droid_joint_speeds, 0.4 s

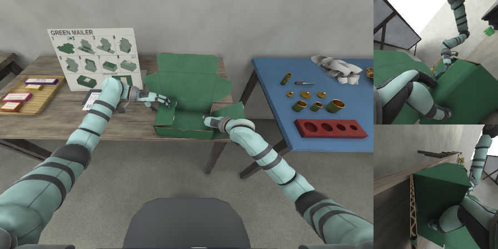R joints 22 29 -28 109 41 -49 -48, 529 -108 822, 81 -7 -58, 9 100 0, 0, tips 12 33 104, 18 43 105, 3 42 106. L joints 47 27 -14 65 128 -97 -48, 551 113 864, 0 -51 -86, 0 86 -51, 57, tips 13 -5 105, 17 -74 105, 4 -75 106. Torso joints 228. Base. Head 0 48. Camera 143 0 1340, 56 0 -83, 0 -100 0

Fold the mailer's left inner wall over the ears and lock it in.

[0.00, 0.00, 0.00, 0.00, 0.00, 0.00, 0.00, 1.00, 0.004, 0.001, 0.000, 0.000, 0.000, 0.000, 0.000, -0.002, -0.001, 0.10, 0.07, -0.24, 0.17, -0.36, 0.05, 0.29, 0.35, 0.000, 0.010, 0.000, 0.003, -0.003, 0.000, -0.002, 0.000, -0.002, 0.000, 0.000, 0.000, 0.000, 0.00, 0.00]
